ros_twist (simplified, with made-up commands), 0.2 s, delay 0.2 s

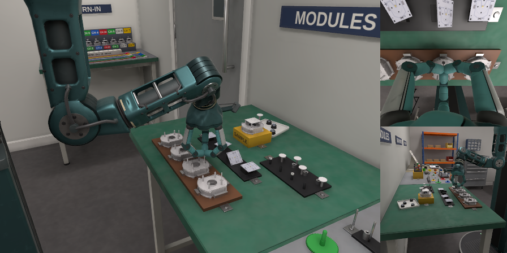R 348 -29 51, 1 0 -100, -65 -76 -1, 0, tips 0 -8 137, 7 4 137, -8 4 137. Base. Camera -45 -535 429, 52 75 -42, 82 -58 -2

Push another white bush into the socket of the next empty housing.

twist: {linear: {x: -0.007, y: 0.001, z: -0.037}, angular: {x: 0.00, y: 0.00, z: 0.00}}
gripper: {position: 0.001}
thumb: {thumb_x: 0.000, thumb_y: 0.000, thumb_z: 0.000}
index: {index_x: 0.000, index_y: 0.000, index_z: 0.000}
middle: {middle_x: 0.000, middle_y: 0.000, middle_z: 0.000}
cmd_vel: {linear: {x: 0.000, y: 0.000}, angular: {z: 0.00}}
